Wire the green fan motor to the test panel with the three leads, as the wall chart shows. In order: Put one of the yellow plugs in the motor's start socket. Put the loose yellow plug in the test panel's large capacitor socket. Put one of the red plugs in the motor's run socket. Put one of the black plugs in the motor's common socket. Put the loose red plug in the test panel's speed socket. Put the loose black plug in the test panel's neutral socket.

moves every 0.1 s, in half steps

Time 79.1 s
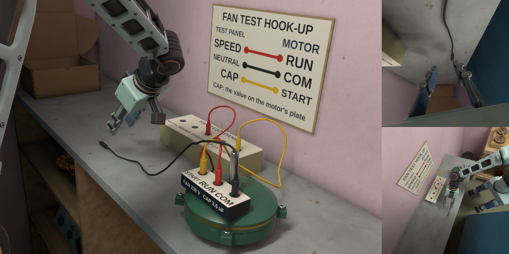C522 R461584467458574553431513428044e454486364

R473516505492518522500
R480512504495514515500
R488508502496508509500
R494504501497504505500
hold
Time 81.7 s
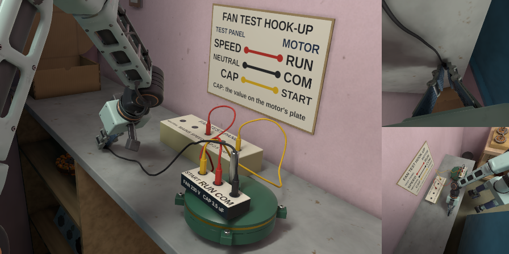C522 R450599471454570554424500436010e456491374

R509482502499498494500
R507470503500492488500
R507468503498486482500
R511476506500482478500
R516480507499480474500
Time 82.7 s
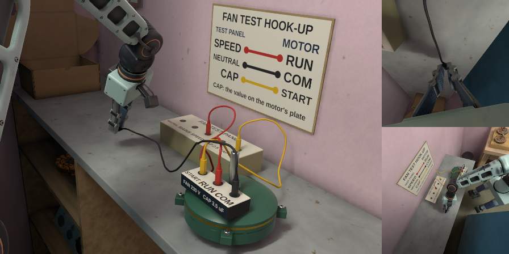C522 R458586474472586542453526416010e449489371

R524478506500478471500
R524478508499480472500
R526476507499480472500
R528476507500478471500
R528478507500478471500
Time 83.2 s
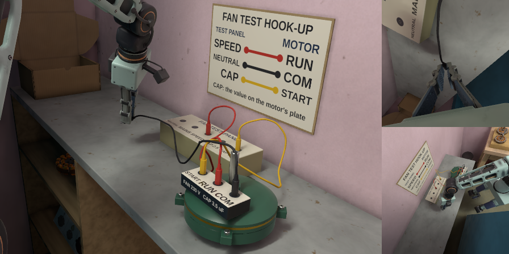C522 R465580476488592538479535409010e446488371

R528478507499478472500
R528480507499478472500
R530478506500478469500
R532480508500478469500
R532480508500478471500
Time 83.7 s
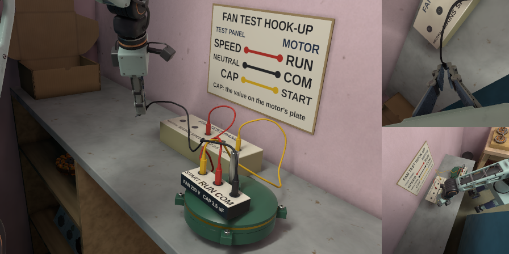C522 R473574478505593537509537407010e443488371

R530484508500478471500
R528484509500480471500
R530486508499478472500
R530490508499478472500
R530492508500480471500
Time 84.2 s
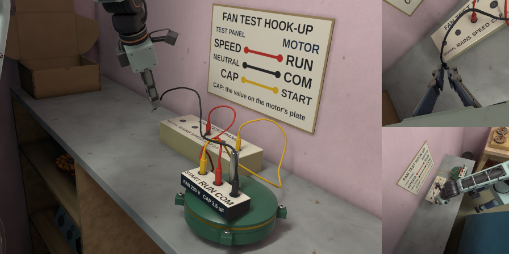C522 R482571480521589540537530412010e441488371

R528494509500480471500
R530496508500478471500
R530500508499478472500
R528502509499480472500
R526506509500480471500
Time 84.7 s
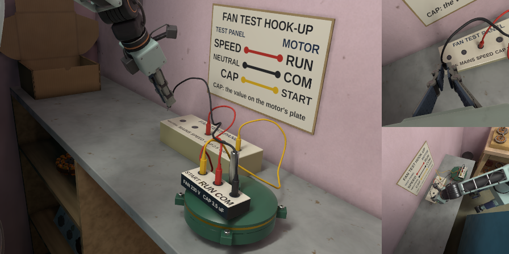C522 R489571483536582545560518422010e439488371

R527510511500478471500
R529512511500478471500
R527518513499480474500
R523518512500484478500
R518516509501490485500
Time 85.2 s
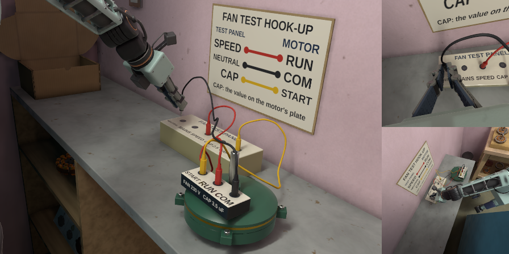C522 R496575486545572553575502434010e437490373

R511510506500494492500
hold
hold
R500500498500500500500
hold
R500504502
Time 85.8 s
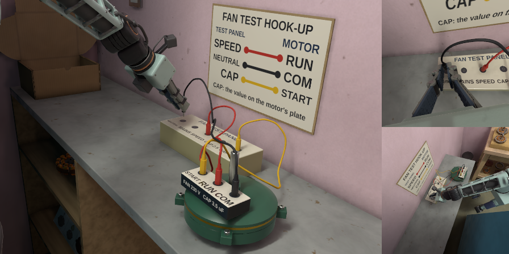C522 R497576487545571554576500436010e436490374

R499512504
R497516505
R498514502
R498510500
R500510500
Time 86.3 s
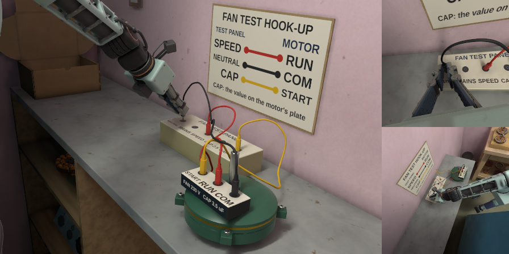C522 R497579487545571554576500436010e435492376

R500510500
R500508500
R500508500
hold
hold
hold
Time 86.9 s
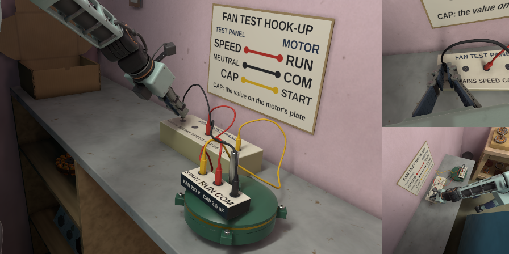C522 R497580487546571554576500436010e435492377

R500512498498500500500
R500518498
R500522498496500501500
R499522496
R499526496495500503500
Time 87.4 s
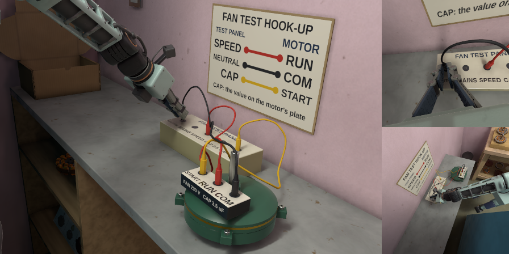C522 R497582487546570555577500436010e434493378

R499528496
R499528496
R499528496
hold
hold
R500520498
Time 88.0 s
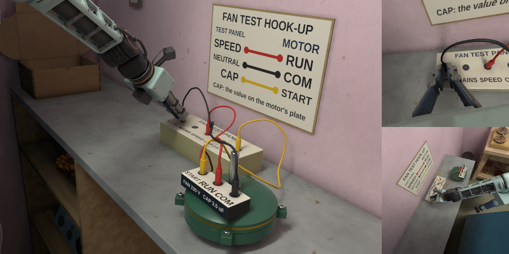C522 R497583487545570555577500436010e434493378

R500512498496502501500
R500508500
R500504500498500500500
R502500500
R500498500
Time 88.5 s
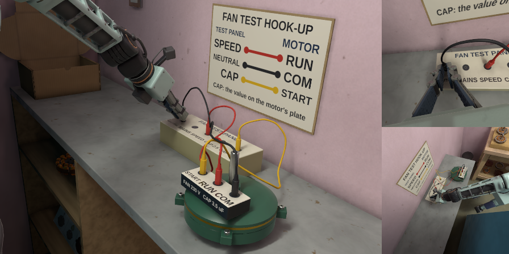C522 R497583487546571554577500436011e434493378

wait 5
R500496500
hold
hold
R500496500502500500512
hold
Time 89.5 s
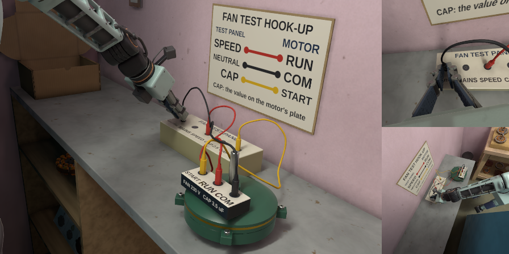C522 R497583487545571554577500436011e435493378

R498500498500500500500
hold
R500502500
hold
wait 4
R500502500
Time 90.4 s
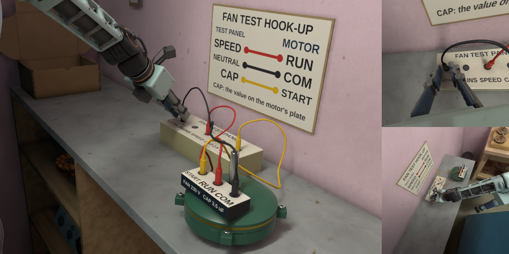C522 R497582487545571554577500436023e435493378

hold
hold
hold
R489484488
R478466474
R471448465
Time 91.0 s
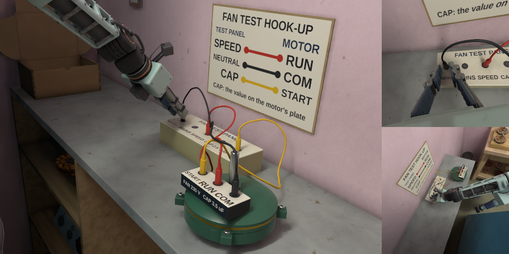C522 R495579485545571554577500436023e433490374

R468438463500500500527
R471428465
R473422467
R471414465
R471414465
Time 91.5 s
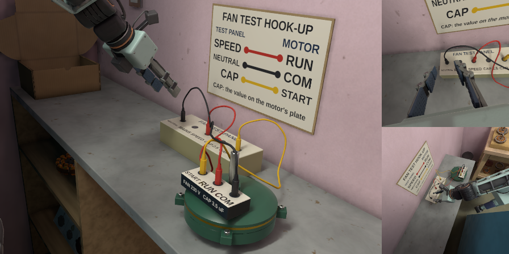C522 R486559475545570555577500436050e433482356

R478434474
R487456484
R493482495
hold
hold
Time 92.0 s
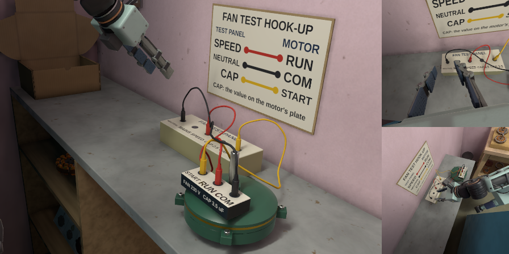C522 R483549471545571554577500436050e435479349

hold
hold
hold
hold
hold
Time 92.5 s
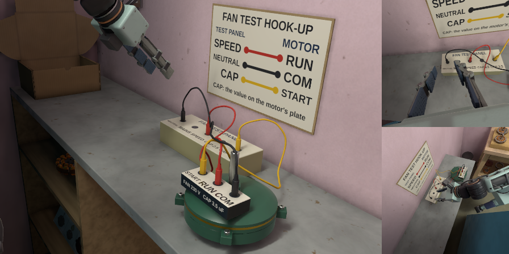C522 R483549471546571554577500436050e435479349

hold
hold
hold
hold
hold
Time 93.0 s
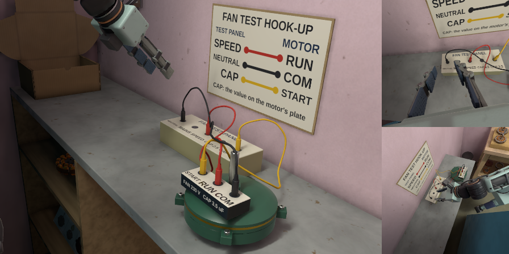C522 R483549471546571554577500436050e435479349

done
